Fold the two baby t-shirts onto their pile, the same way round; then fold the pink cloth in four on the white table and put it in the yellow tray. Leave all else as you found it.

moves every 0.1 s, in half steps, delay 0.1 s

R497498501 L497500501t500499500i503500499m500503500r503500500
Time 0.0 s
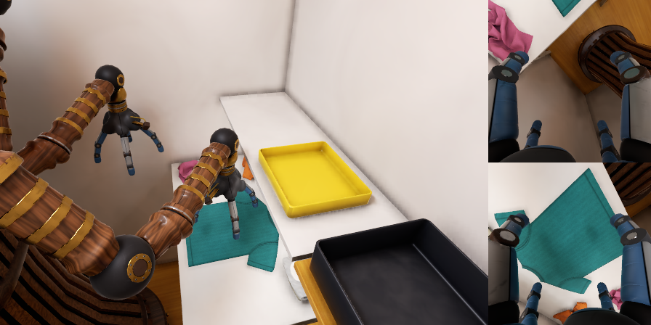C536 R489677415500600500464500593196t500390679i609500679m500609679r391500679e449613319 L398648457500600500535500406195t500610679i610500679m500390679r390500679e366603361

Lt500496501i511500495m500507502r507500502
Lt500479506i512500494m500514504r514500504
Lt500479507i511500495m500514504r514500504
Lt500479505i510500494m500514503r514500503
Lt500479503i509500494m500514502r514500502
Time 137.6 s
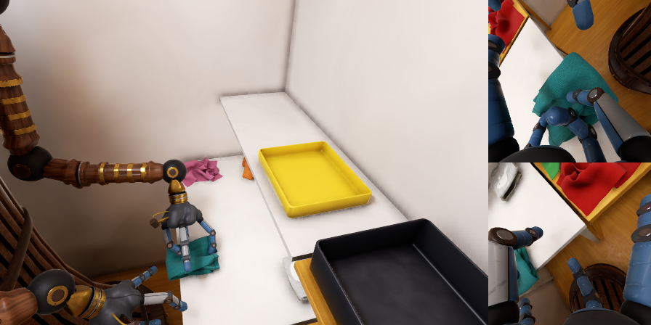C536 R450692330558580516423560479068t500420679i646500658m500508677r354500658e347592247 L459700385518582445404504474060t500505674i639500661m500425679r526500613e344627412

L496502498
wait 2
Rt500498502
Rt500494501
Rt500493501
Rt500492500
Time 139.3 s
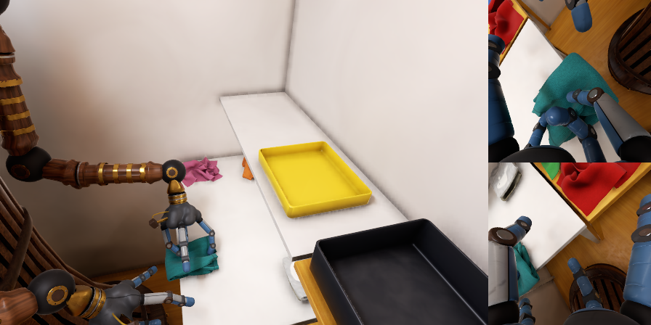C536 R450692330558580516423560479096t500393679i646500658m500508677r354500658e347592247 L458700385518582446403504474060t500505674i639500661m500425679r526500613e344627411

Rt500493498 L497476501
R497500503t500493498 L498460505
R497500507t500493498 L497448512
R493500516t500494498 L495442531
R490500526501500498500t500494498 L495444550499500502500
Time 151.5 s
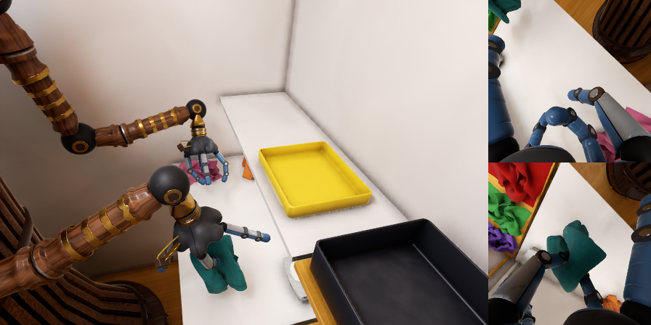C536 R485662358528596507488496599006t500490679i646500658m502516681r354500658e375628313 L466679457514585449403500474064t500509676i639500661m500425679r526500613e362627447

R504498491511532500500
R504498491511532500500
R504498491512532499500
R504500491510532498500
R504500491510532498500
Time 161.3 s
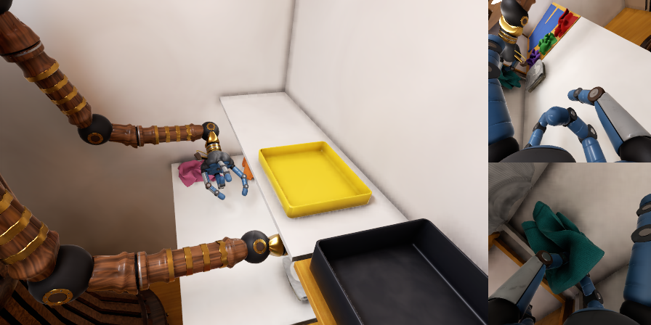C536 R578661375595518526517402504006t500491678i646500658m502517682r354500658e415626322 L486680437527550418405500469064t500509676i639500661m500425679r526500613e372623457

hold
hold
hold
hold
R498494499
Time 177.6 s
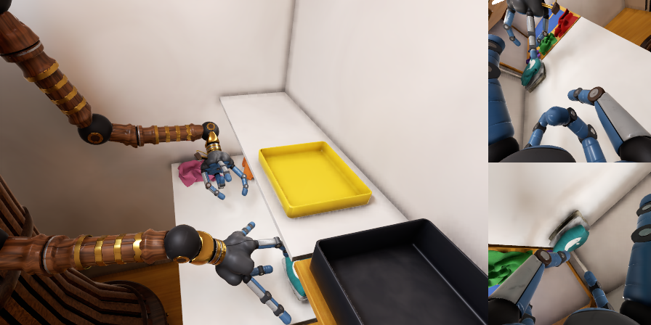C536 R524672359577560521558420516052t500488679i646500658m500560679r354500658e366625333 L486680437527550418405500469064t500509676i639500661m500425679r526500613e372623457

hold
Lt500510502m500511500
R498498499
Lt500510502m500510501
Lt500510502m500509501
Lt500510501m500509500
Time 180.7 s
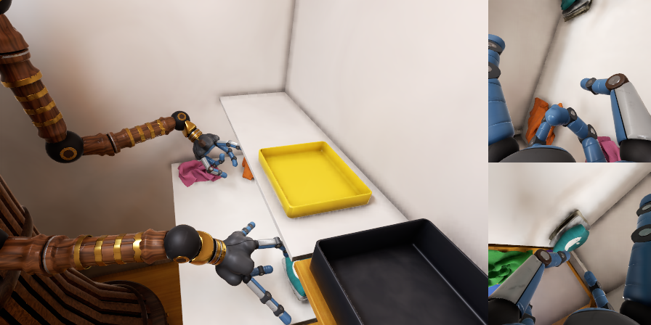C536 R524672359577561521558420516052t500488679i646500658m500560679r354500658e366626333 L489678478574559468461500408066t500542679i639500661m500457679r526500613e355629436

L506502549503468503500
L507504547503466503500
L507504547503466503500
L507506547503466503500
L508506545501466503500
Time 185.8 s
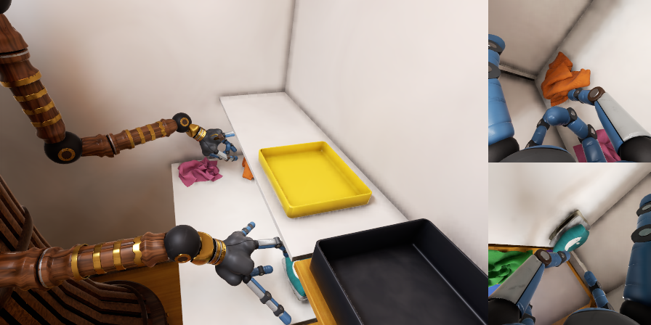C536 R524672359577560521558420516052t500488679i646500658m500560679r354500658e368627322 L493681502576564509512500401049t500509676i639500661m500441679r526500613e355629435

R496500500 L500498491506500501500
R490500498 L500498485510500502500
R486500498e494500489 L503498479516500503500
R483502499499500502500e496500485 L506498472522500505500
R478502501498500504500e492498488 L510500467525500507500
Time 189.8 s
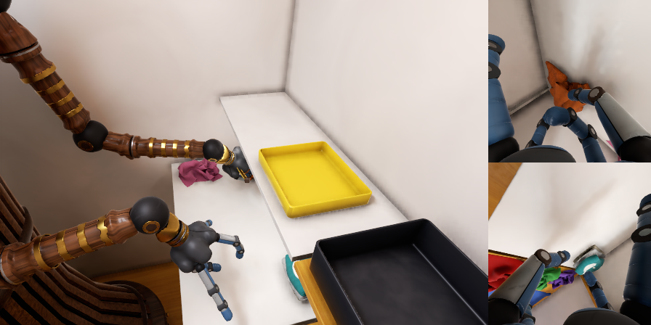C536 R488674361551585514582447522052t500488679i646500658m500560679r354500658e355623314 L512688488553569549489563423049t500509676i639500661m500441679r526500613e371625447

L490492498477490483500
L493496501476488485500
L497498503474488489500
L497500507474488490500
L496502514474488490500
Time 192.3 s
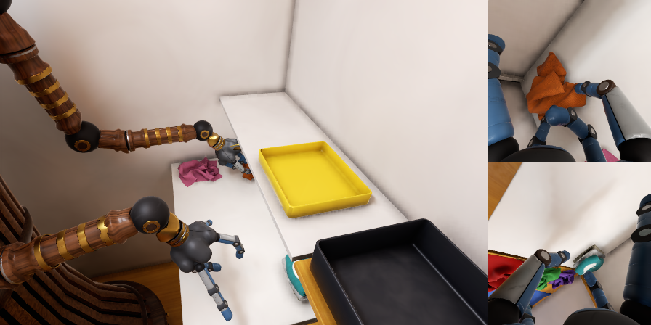C536 R488674361551585514582447522052t500488679i646500658m500560679r354500658e355624314 L508691496565574516523500403055t500530680i639500661m500455680r526500613e365626449

Lt500502499m500508499
Lt500501499
hold
hold
L500510500m500501500
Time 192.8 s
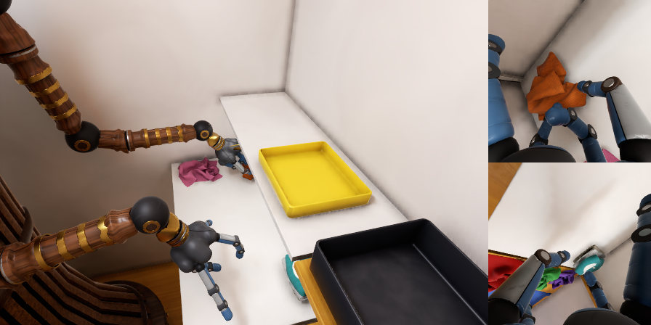C536 R488674361551585514582447522052t500488679i646500658m500560679r354500658e355624314 L508691496565574516523500403051t500535679i639500661m500464679r526500613e365626449

L502524501499500502500
L503530503
L503526503499500502500
L502514501
L498502499
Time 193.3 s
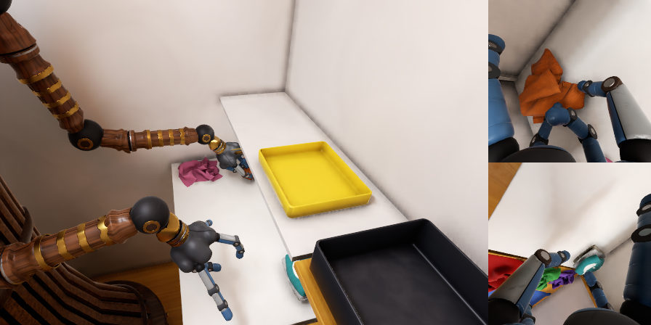C536 R488674361551585514582447522052t500488679i646500658m500560679r354500658e355624314 L509697497564575515523500403050t500535679i639500661m500465679r526500613e367625451

hold
hold
hold
hold
L500500500
L498502499
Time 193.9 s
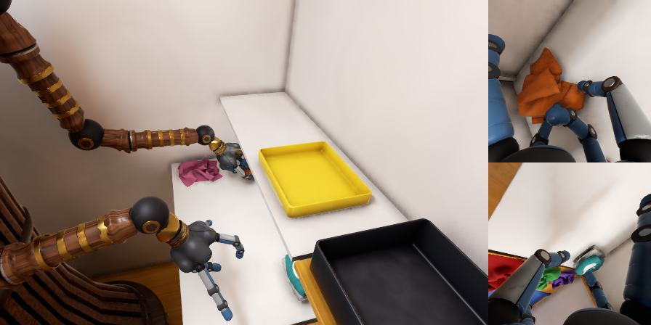C536 R488674361551585514582447522052t500488679i646500658m500560679r354500658e355624314 L509697497564575515523500403050t500535679i639500661m500465679r526500613e367626451

L499504497
L499506497
L498508499
L498510499
L499508497
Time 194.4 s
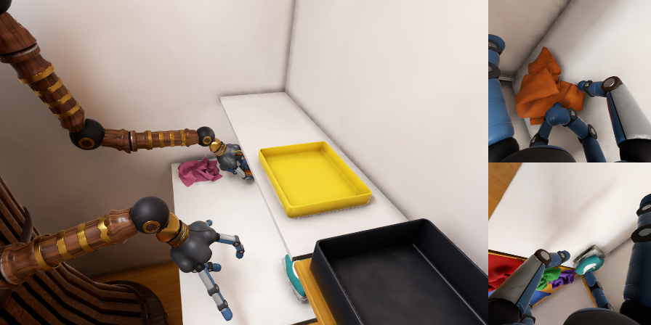C536 R488674361551585514582447522052t500488679i646500658m500560679r354500658e355624314 L509699497564575515523500403050t500535679i639500661m500465679r526500613e368625452

L499506497
L498506499
L498506499
hold
hold
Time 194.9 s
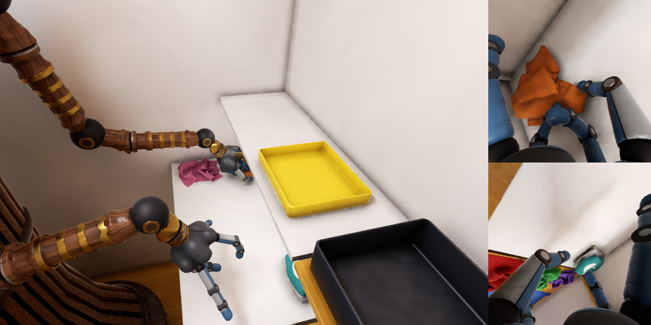C536 R488674361551585514582447522052t500488679i646500658m500560679r354500658e355624314 L509701497564575515523500403049t500535679i639500661m502466679r526500613e368625452

hold
Lt500491501m498506501
hold
Lt500491501
Lt500491500m497506500
Lt500491500m497506501
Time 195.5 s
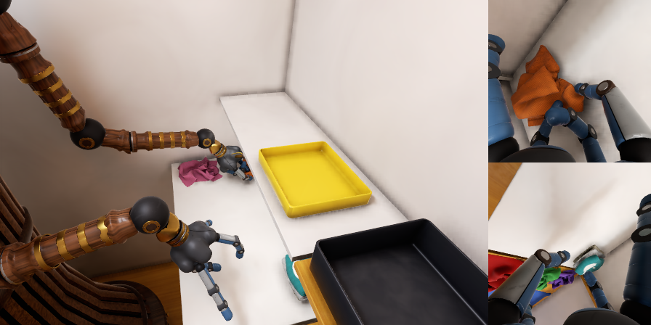C536 R488674361551585514582447522052t500488679i646500658m500560679r354500658e355624315 L509701497564575516523501403034t500525681i639500661m503471679r526500613e368625452

Lt500492500m497506500
Lt500494501m497506500
Lt500488496m496506500
Lt500481490m496506500
Lt500483491m496506500
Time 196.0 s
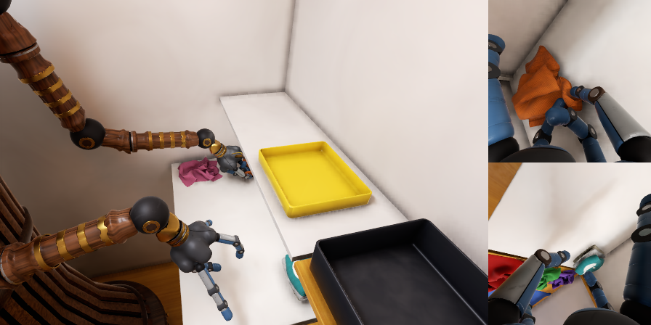C536 R488674361551585514582447522052t500488679i646500658m500560679r354500658e355624315 L509701497564575516523500403015t500513680i639500661m504478680r526500613e368625452

Lt500493495m496506499
Lt500500499m496508498
Lt500502500m496509497
Lm496509497
L497500497m496510496
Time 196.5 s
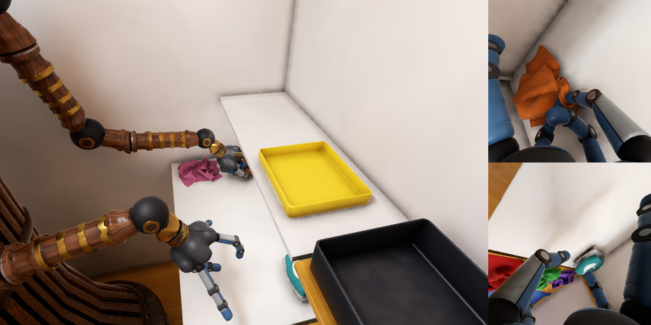C536 R488674361551585514582447522052t500488679i646500658m500560679r354500658e355624315 L509701497564575516523501403001t500503674i639500661m504483681r526500613e368625452

L497496497m496510496
Lm497511495
L499498497
hold
hold
Lm497508497
Lm497510495
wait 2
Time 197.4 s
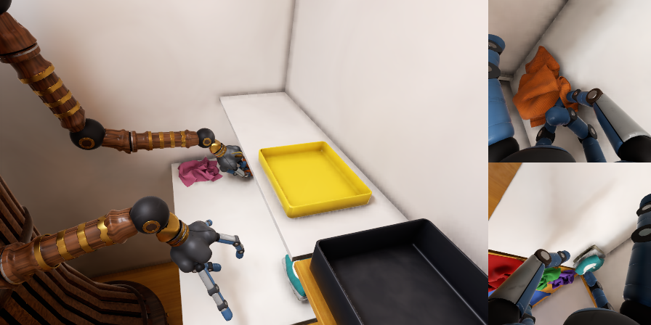C536 R488674361551585514582447522052t500488679i646500658m500560679r354500658e355624314 L509700497564575515523500403001t500505675i639500661m503485681r526500613e368625452

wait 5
R497498497 L498490495
R494498493 L500480489
R492500490 L501470483501500498500
R491500485 L502464477
R490498482 L501460463502500496500
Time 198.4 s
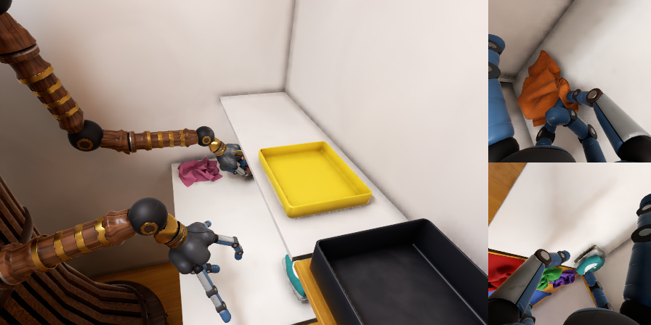C536 R487674359551585513582447522052t500488679i646500658m500560679r354500658e353623314 L509695494565575515523500403001t500505675i639500661m503485681r526500613e366626449

R489498480 L502460451
R489498480499498502500 L501468444502502496500
R489500482 L503474440501502494500
R490500482498500504500 L503480435501502494500
R490498484 L501482435502504496500
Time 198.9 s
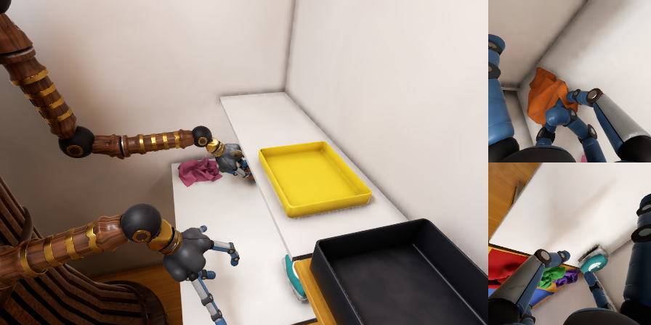C536 R484674354550586514583449523052t500488679i646500658m500560679r354500658e351622313 L510687480568572515522500402001t500505675i639500661m503485681r526500613e363628442

R491498485 L501484435502504496500
R490498484499500502500 L499484434t500498499
R490498484 L496486435501504498500
R490500484 L494486436500506500500
R490500484 L492488435
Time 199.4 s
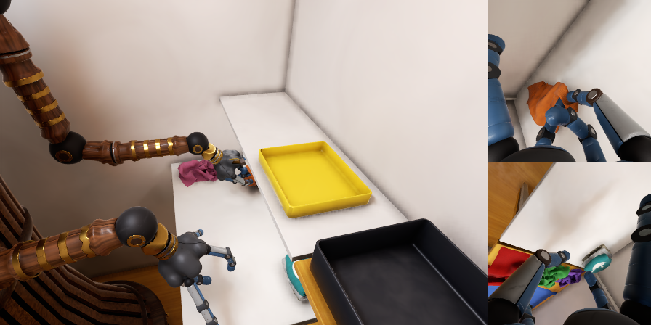C536 R482674350548587513583450524052t500488679i646500658m500560679r354500658e348621312 L510683461569571513518501402001t500505675i639500661m503485681r526500613e358629434

R491500487 L491488437500504500500
R491498487 L488490435500506500500
R491498487e495496487 L488488435499506502500
R491498487e496496485 L485488436499504502500
R492500488 L482488437499504502500
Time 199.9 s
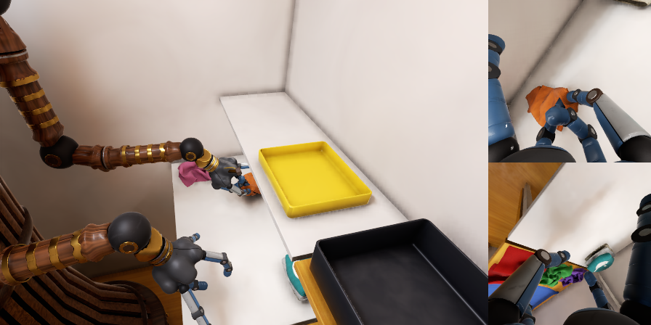C536 R480674346548587513583450524052t500488679i646500658m500560679r354500658e345619310 L507680443569571510514500401001t500505675i639500661m503485681r526500613e354629428

R493500486 L478490437
R495498487 L475488438499502502500
R495498487 L472488439498504504500e481498469
R495500487 L470486445500504504500
R495500487 L467486446500502504500
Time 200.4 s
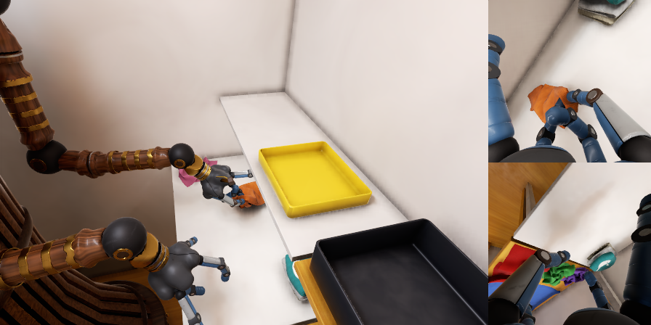C536 R479674343548587513583450524052t500488679i646500658m500560679r354500658e344619310 L501678428568573507511500401001t500505675i639500661m503485681r526500613e350629422

R497498488 L466488445500502504500
R496498489 L469488453500502504500
R497500492 L471492463
R498500495 L478492475498500504500
R497498497 L484496482
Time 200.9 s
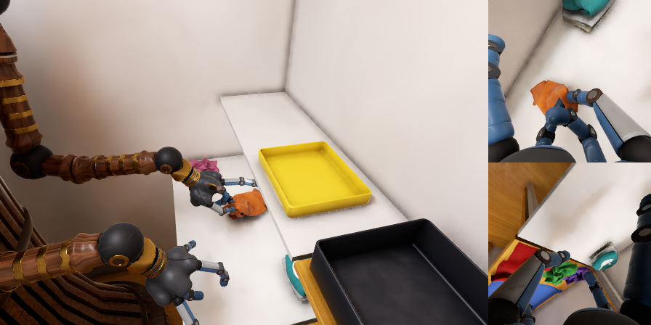C536 R479674340548587513583450523052t500488679i646500658m500560679r354500658e343618309 L493675415565576506509500400001t500505675i639500661m503485681r526500613e343628414

L491496491
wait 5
R497498501
hold
hold
Rt500493500m500492501r496500496
Rm500495502r502500501
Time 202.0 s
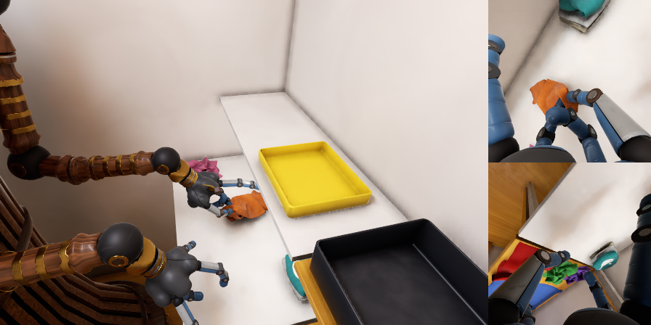C536 R478674340548587513583450523052t500487679i646500658m500559679r354500657e343618309 L492674413564576506509500400001t500505675i639500661m503485681r526500613e343628413

Rt500493500m500495502r511500509
Rt500493499m500493501r511500509
Rt500493499m500491500r511500509
Rt500493499m500491499r512500508
Rt500489501m500490499r512500508
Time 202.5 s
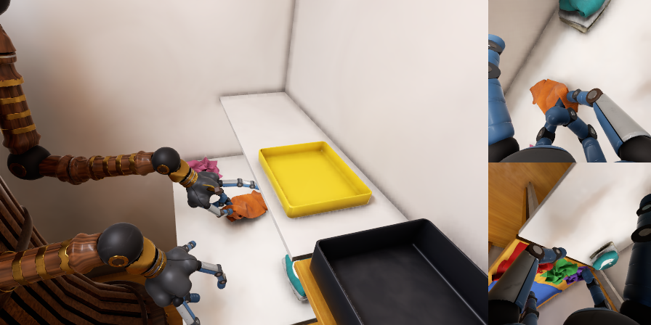C536 R478674340548587513583450523054t500476678i646500658m500549681r368500669e343618309 L492674413564576506509500400001t500505675i639500661m503485681r526500613e343628413

Rm500491499r513500507
Rm500491499r513500507
Rm500494499r513500506
Rr513500506
Rr514500505
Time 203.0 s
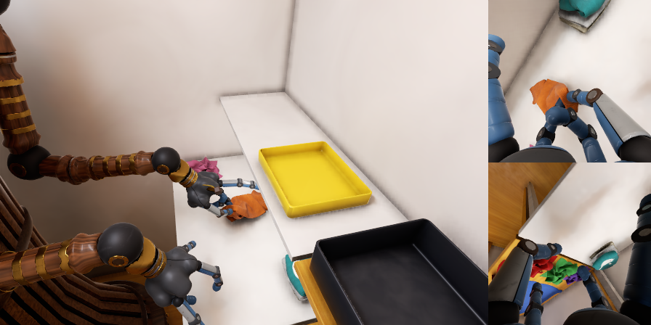C536 R478674340548587513583450523051t500466679i646500658m500536679r390500681e343618309 L492674413564576506509500400001t500505675i639500661m503485681r526500613e343628413

Rr514500504
Rr514500504
R502500501501500503500r514500503 L493500501500504500500
R505502502505500504500r514500503 L487500501500510500500
R512502503506498507500r514500502 L482500501499516502500
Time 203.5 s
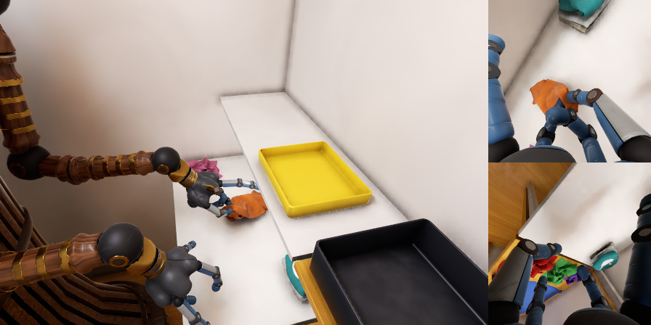C536 R479674340547587514584451523050t500465679i646500658m500535679r413500689e344619309 L491675414564576505507500400001t500505675i639500661m503485681r526500613e341627412

R516504503507498510500r514500502 L476500500501522503500
R520506505508498510500r514500501 L471500502501526503500
R524504504510498511500r514500501 L468502503499530502500
R524504504511496514500r514500500 L466504502498532504500
R525502507509496513500r514500500 L468502503500532504500
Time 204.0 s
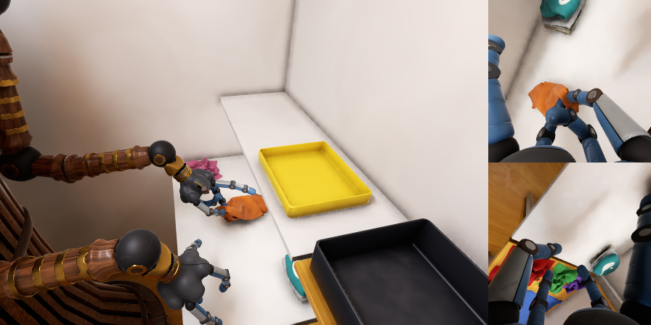C536 R484676341540589520587456521050t500465679i646500658m500535679r433500691e353622311 L485675413563577492486501401001t500505676i639500661m502485681r526500613e337627411

R525502507510496511500r514500499 L468502503501534503500
R527500508510496511500r514500499 L468502503501534503500
R526498510508496510500r514500498 L468502503501534503500
R525496513508494510500r514500497 L470502504501534503500
R522496514508496510500r514500497 L471504507500532504500
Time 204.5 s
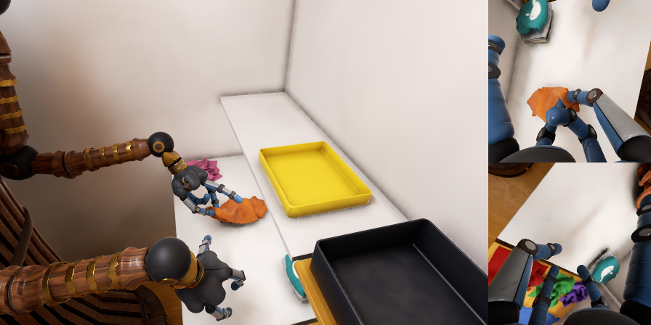C536 R491677344528591531591465521050t500465679i646500658m500535679r456500689e371627314 L475676413555579472453501412001t500506676i639500661m502485681r526500613e335627413

R521498516507496510500r514500496 L471504507500532504500
R521500521507496510500r514500496 L472504505501534503500
R522498523508496510500r513500495 L470504504501534503500
R522498525508496510500r513500495 L471504507500532504500
R522498525507496510500r513500494 L473504507500532504500
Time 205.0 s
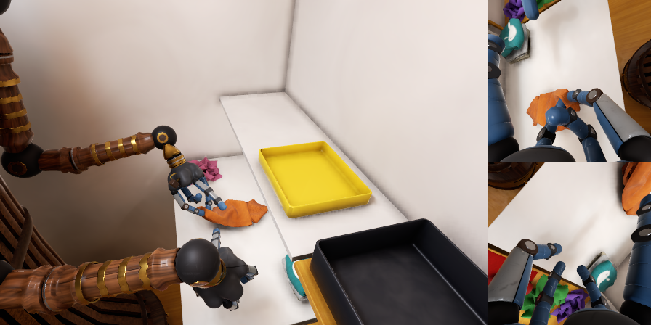C536 R497677349518591538593472522050t500465679i646500658m500535679r475500684e381629316 L468677414544580460431502428001t500506676i639500661m501485681r526500613e337628416

R522498530506496507500r513500494 L473506507501534503500
R520498529506496507500r512500493 L473506507501534503500
R516498527506496507500r512500493 L475504506501528503500
R513498524504496506500r512500493 L482502505501524503500
R510498518503496503500r511500492 L486502502501518503500
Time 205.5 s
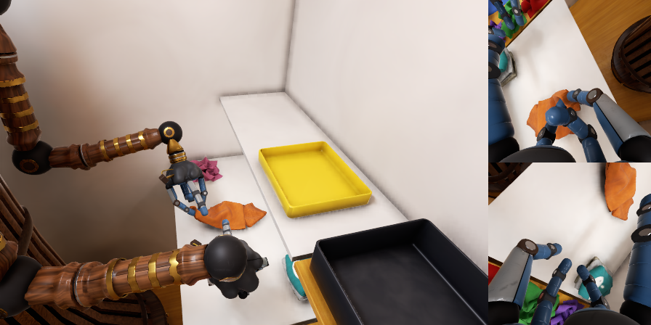C536 R503677357509589544594478525050t500465679i646500658m500535679r496500673e395629318 L460679415528582449412501453001t500506676i639500661m501485681r526500613e342628421

R505498513r511500492 L490502502502512501500
R501498507502498501500r511500491 L493500501500506500500
Rr510500491
Rr510500491
Rr509500490
